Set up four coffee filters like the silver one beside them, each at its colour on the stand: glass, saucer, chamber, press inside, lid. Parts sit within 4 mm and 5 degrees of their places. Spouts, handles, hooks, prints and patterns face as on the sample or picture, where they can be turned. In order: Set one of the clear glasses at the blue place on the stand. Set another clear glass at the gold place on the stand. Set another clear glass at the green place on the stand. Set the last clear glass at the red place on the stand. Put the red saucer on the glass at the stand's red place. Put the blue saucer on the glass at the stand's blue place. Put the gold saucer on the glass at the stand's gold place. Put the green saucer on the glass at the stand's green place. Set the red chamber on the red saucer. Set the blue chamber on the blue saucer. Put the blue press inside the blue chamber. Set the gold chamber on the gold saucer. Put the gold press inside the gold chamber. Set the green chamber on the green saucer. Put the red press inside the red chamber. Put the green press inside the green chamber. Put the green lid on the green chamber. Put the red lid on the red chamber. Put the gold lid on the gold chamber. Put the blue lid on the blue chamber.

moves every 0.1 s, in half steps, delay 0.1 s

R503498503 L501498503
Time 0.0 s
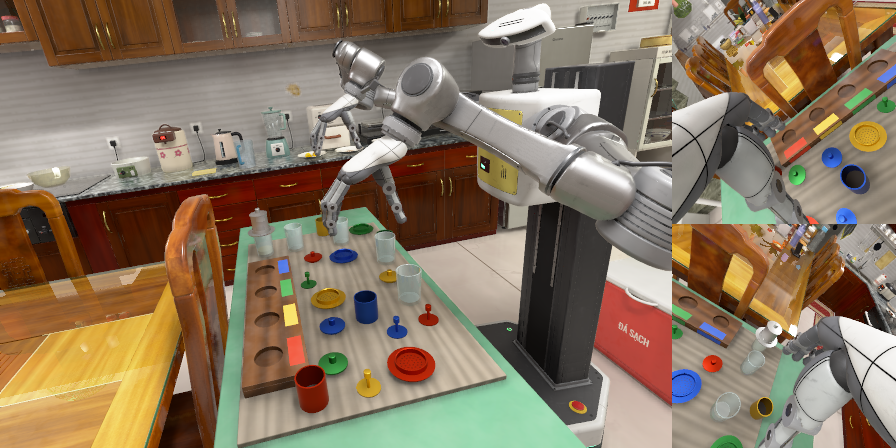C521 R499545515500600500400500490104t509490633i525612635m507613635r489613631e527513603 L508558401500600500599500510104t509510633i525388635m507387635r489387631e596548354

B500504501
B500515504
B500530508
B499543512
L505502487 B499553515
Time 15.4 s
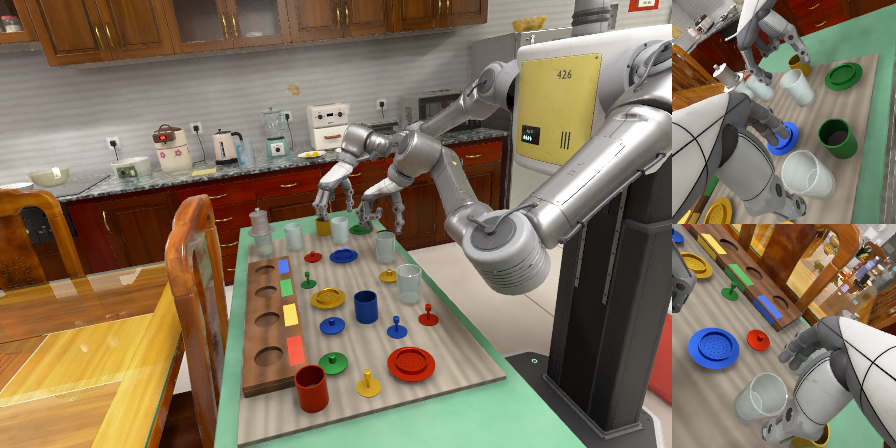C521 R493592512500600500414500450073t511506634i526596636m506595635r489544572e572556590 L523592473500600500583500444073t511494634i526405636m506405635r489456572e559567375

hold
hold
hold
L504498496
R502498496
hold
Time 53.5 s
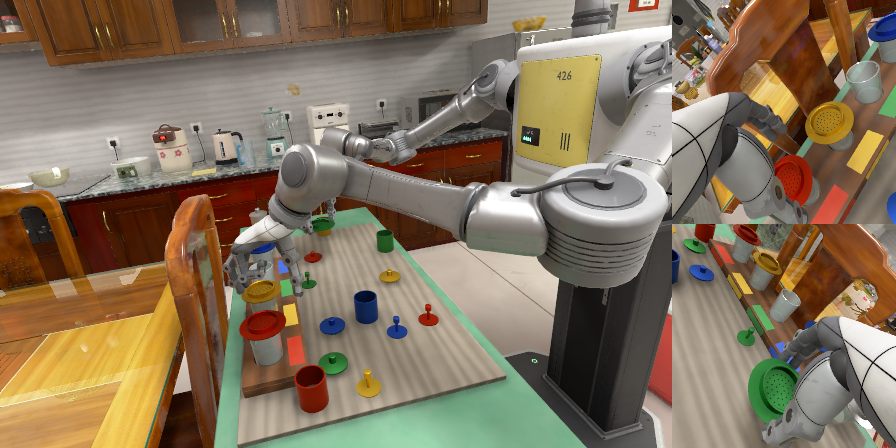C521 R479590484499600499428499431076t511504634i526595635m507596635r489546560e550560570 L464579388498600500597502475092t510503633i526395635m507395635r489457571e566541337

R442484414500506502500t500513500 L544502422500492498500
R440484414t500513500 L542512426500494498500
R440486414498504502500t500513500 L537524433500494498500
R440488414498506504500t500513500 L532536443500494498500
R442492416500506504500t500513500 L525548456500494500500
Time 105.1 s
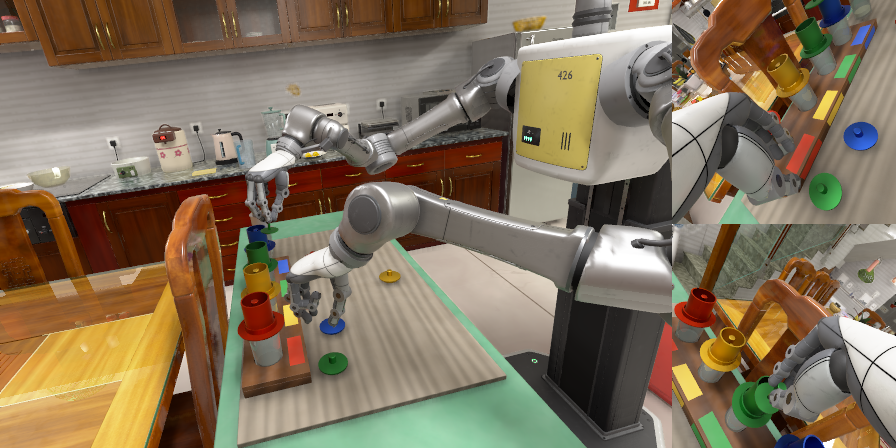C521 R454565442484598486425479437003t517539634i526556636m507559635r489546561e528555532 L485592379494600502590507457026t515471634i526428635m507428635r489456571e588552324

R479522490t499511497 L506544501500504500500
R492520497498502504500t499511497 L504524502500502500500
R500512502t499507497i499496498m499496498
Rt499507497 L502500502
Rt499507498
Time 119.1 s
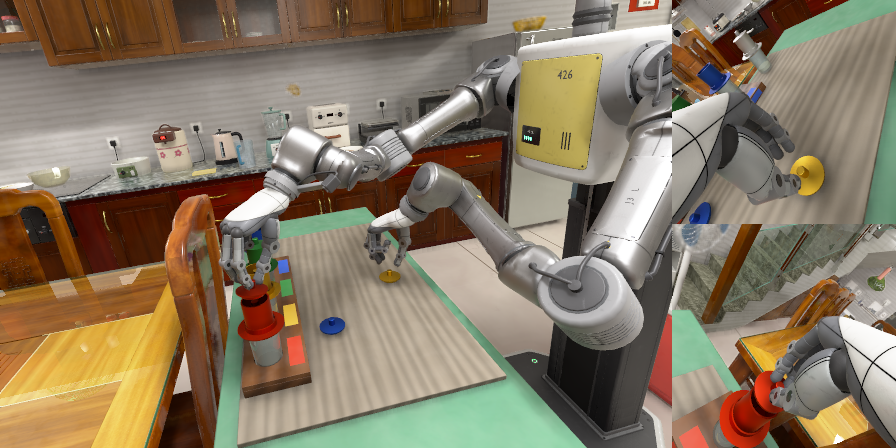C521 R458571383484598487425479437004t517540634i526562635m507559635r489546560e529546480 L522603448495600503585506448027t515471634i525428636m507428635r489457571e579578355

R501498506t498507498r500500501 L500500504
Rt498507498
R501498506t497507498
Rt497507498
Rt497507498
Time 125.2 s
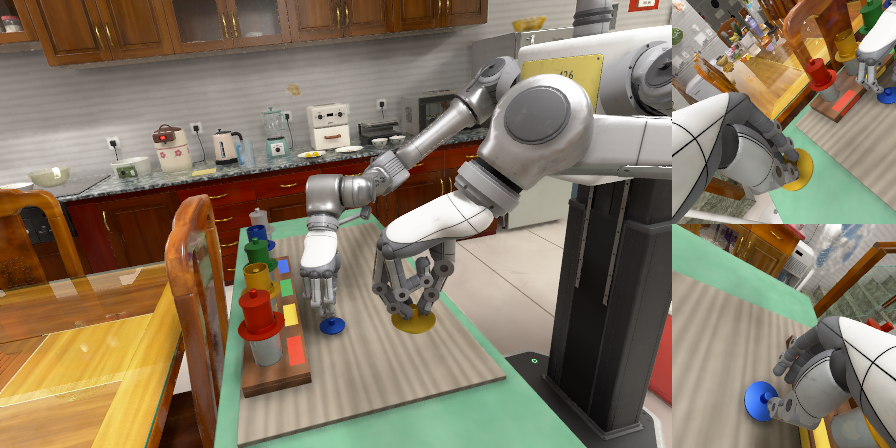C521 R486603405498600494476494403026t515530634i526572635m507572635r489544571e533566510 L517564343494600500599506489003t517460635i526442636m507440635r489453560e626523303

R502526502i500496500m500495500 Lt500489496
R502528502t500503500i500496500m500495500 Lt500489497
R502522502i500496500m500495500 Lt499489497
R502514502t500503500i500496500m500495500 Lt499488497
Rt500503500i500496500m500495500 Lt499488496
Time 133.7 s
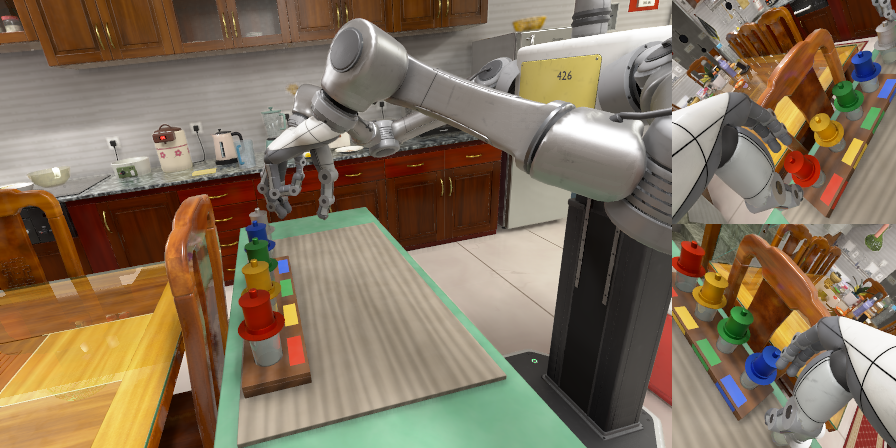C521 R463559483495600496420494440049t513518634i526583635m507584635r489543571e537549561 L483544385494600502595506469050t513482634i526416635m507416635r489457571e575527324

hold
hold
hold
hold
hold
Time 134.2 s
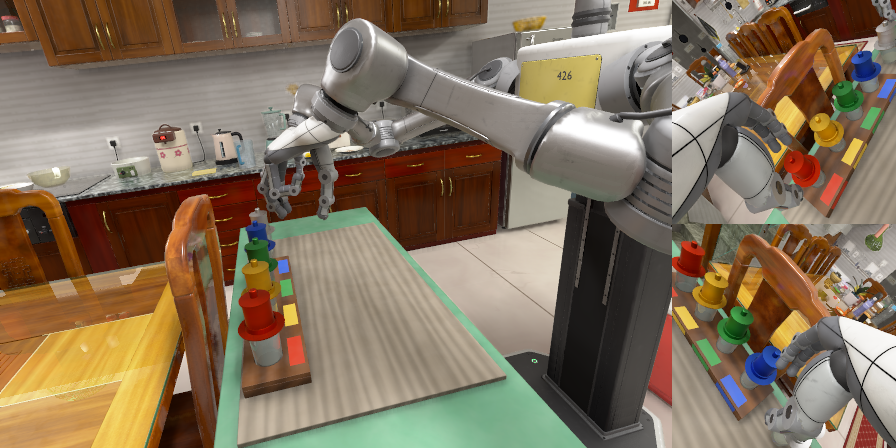C521 R463559483495600496420494440049t513518634i526583635m507584635r489543571e537549561 L483544385494600502595506469050t513482634i526416635m507416635r489457571e575527324

done
